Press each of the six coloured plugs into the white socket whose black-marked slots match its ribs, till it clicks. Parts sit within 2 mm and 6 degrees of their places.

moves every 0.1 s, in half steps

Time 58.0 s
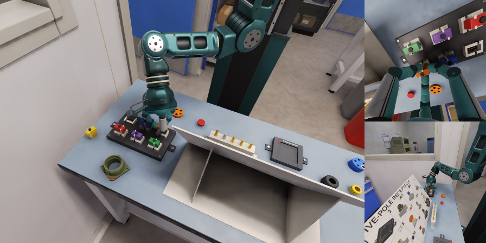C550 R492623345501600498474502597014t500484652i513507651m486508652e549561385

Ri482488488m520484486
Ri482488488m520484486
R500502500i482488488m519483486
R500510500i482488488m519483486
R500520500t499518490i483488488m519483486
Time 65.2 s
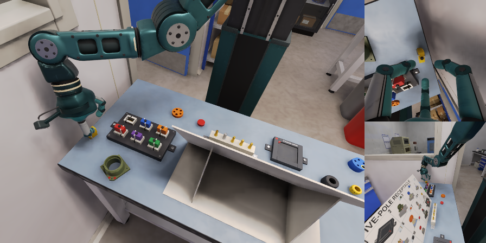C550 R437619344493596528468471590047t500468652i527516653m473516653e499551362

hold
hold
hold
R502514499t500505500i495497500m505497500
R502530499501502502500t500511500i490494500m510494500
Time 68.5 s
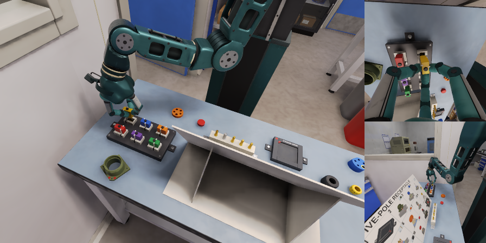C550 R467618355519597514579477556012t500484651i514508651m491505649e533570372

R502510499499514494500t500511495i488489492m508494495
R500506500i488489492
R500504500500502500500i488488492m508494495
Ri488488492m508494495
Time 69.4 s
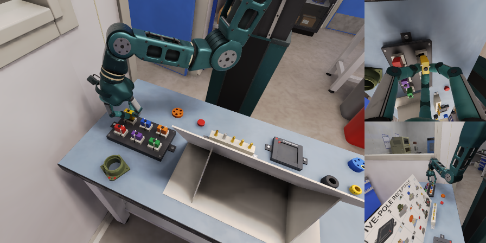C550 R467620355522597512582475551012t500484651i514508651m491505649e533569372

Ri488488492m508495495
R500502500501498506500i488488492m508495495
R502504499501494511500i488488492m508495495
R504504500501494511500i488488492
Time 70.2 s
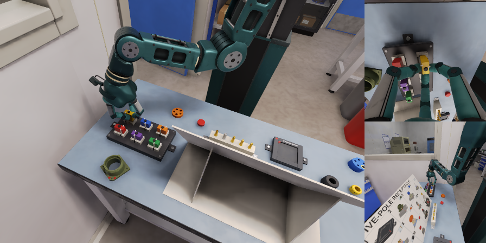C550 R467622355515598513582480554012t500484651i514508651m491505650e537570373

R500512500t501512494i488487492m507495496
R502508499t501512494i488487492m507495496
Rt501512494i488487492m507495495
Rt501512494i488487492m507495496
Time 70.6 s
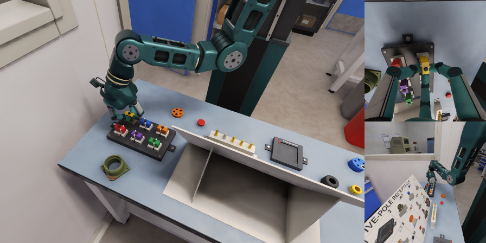C550 R467623355515598513582480554012t500484651i514508651m491505650e537570373

Rt501512494i488487492m507495496
R500502500t501512494i488487492m507495496
R500510500t501512494i488487492m507495496
R501520502t501512494i488487492m507495496
R501522502t501512494i488487492m507495496
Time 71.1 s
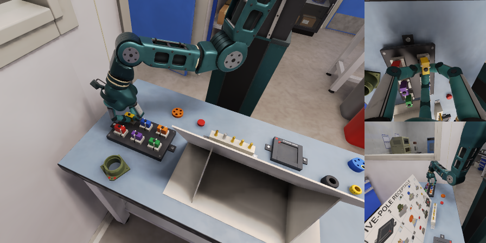C550 R467625355515598513582481554011t500484651i514508651m491505650e537570373

R503524501t501513494i487486491m508494495
R501526502t501514493i485485489m510493493
R501524502i480488488m515491490
Rt500514493i479488487m516491490
hold
R503512501
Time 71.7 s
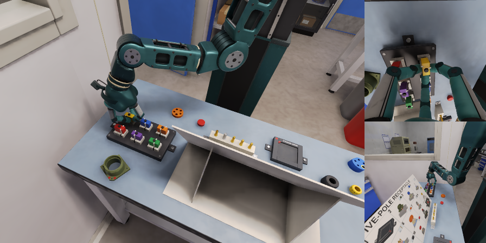C550 R467625355514598512582482554010t500485650i514508651m491505649e537570373

R503502501
R501496502
R501490502
hold
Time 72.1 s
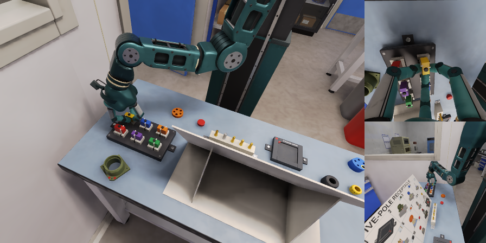C550 R467625355515598513582480554011t500484651i514508651m492505649e537571373

R501492502
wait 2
R501496502t500508496i489494494m508495495
Rt500500499i499500500m501500500
R496488504t500499500i501500500m499500500
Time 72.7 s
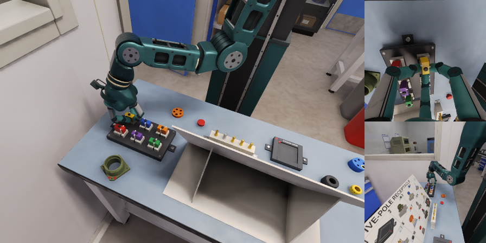C550 R467625355515598513582480554012t500483651i514508652m491505650e537570373

R490476507t500499500i501501500m499501500
R489458505t500499499i502501499m498501499
R496442504t500499500i503501500m499501499
R508428503t500491500i508505500m489506501
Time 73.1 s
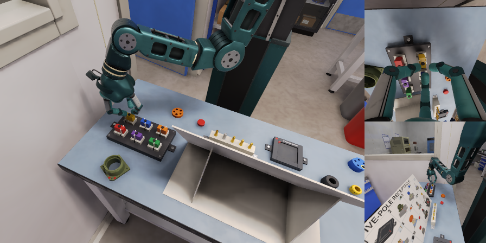C550 R466615356515598513582481554018t500480651i516509652m488507650e535570373

R521420503t500487501i512507501m485509502
R536422504t500490501m486508502
R543430505t500495501
R541446506
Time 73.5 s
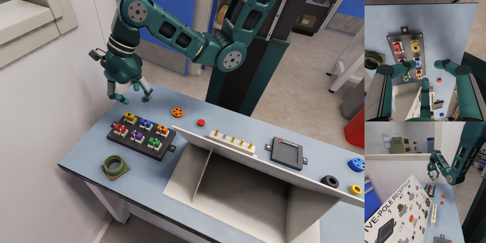C550 R473600357514598513582481554046t500468652i527516652m474515652e536570373

R535462507m498501500
R522480504
hold
hold
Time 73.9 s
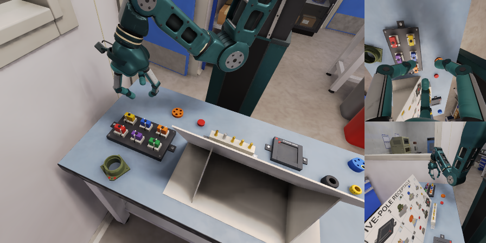C550 R477596357515598513582481554047t500468652i528516652m473516652e538571373

hold
hold
hold
hold
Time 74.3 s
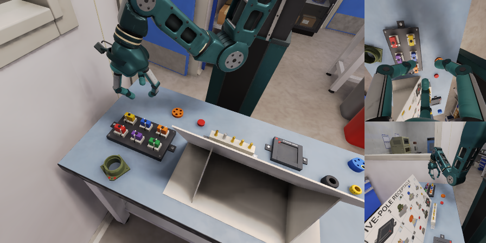C550 R477596357515598513582480554047t500468652i528516652m472516652e538571373

hold
hold
hold
hold
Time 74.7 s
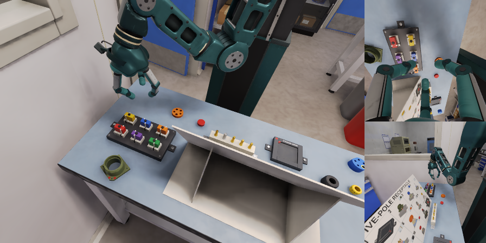C550 R477596357515598513582480554047t500468652i528516652m472516652e538571373

done
